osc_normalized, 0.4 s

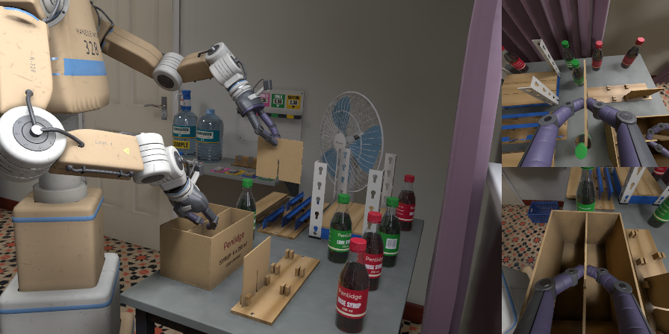R 361 -161 114, 43 53 -73, 78 -63 1, 0, tips 0 -7 145, 0 6 146. L 544 -60 303, 51 -42 -75, -64 -77 -1, 0, tips 0 7 145, 0 -6 146. Base. Camera 263 -1095 471, 20 95 -22, 98 -20 5

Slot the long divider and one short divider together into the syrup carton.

[-0.006, 0.001, -0.053, 0.000, 0.000, 0.000, 1.00, 0.000, 0.000, 0.000, 0.000, 0.000, 0.000, 0.000, 0.000, 0.000, 0.000, 0.000, 0.000, 1.00, 0.000, 0.000, 0.000, 0.000, 0.000, 0.000, 0.000, 0.000, 0.000]
